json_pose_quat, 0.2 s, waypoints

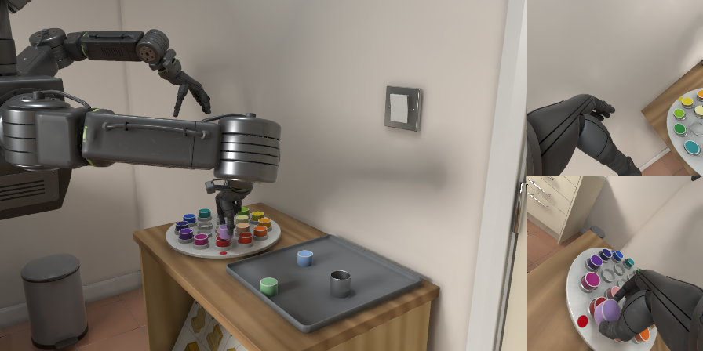R 465 -70 69, -1 -1 -100, 19 98 -1, 19, tips 12 15 104, 12 56 105, 6 38 53, -8 36 48, -18 35 43. L 536 216 304, 0 0 -100, -100 0 0, 81, tips 13 10 103, 18 -89 104, 3 -90 105, -11 -90 102, -24 -88 86. Base. Camera -52 -960 481, 55 79 -27, 82 -58 -1
{"right": {"position": [0.465, -0.070, 0.069], "rotation": [0.003, -0.093, -0.996, 0.003], "gripper": 0.019, "thumb": [0.012, 0.015, 0.104], "index": [0.012, 0.056, 0.105], "middle": [0.006, 0.038, 0.053], "ring": [-0.008, 0.036, 0.048], "little": [-0.018, 0.035, 0.043]}, "left": {"position": [0.536, 0.216, 0.304], "rotation": [0.000, 0.707, -0.707, -0.001], "gripper": 0.081, "thumb": [0.013, 0.010, 0.103], "index": [0.018, -0.089, 0.104], "middle": [0.003, -0.090, 0.105], "ring": [-0.011, -0.090, 0.102], "little": [-0.024, -0.088, 0.086]}, "base": [0.000, 0.000, 0.000]}

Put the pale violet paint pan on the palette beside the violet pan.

{"right": {"position": [0.463, 0.030, 0.059], "rotation": [-0.001, -0.042, -0.999, 0.000], "gripper": 0.005, "thumb": [0.013, 0.029, 0.102], "index": [0.014, 0.044, 0.102], "middle": [0.006, 0.038, 0.054], "ring": [-0.009, 0.036, 0.048]}, "left": {"position": [0.536, 0.216, 0.303]}, "base": [0.001, 0.001, 0.000]}
